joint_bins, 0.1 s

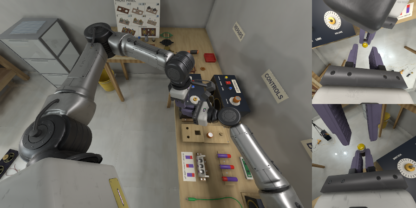R joints 72 7 -84 80 129 -52 -69, 445 189 182, -45 78 -42, 86 50 0, 11. L joints 95 60 -90 127 92 -77 8, 433 215 239, 13 -22 -97, -86 -50 0, 32. Torso joints 320. Base. Camera 196 57 653, 27 43 -86, 84 -54 0

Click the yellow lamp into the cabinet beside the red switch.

128 128 128 128 128 128 128 1 125 128 127 129 124 131 129 87 128 128 128 128
